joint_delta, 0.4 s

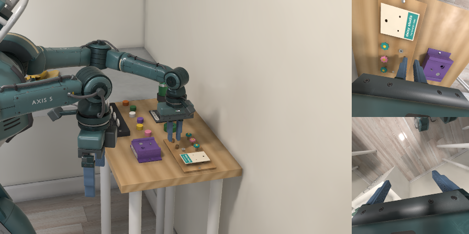R joints -21 124 36 104 123 -92 32, 394 -336 309, 0 0 -100, 0 100 0, 110. L joints 77 48 -80 78 81 -88 140, 538 316 61, 0 0 -100, -93 -36 0, 17. Torso joints 356. Base. Camera 588 -1384 976, -2 90 -44, 100 5 4

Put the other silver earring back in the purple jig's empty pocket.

L499442502391490511448500 B500500500
